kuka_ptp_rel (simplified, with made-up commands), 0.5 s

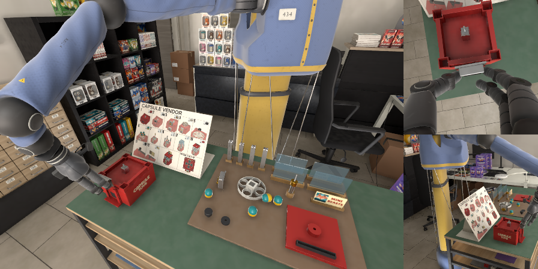R joints 86 61 -124 56 -77 27 32, 621 -803 139, -30 17 -94, 61 79 -6, 39, tips 0 -32 177, 15 36 179, -15 23 177. Torso joints 920. Base. Camera 1083 -393 650, -84 -4 -55, -3 100 -2

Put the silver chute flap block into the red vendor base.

PTP_REL {A1 -0.58, A2 -0.10, A3 0.15, A4 -0.41, A5 0.50, A6 0.08, A7 -0.07}
GRIP(25.5)
SET_thumb({thumb_x 0.0, thumb_y -2.5, thumb_z 0.0})
SET_index({index_x 0.0, index_y -0.4, index_z -0.8})
SET_middle({middle_x 0.0, middle_y 0.3, middle_z 0.1})
